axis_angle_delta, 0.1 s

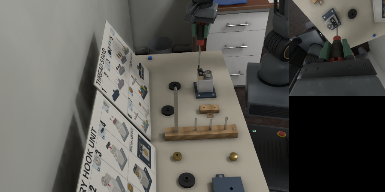R 381 224 256, 1 2 -100, 99 -13 1, 32. Base. Camera 289 1244 807, 24 -74 -63, -97 -24 -8

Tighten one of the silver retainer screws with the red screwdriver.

position: -0.1 -0.1 -0.4; rotation: 0.00 0.04 -1.00 26.3; gripper: 2.2
base: 0.0 0.0 0.0
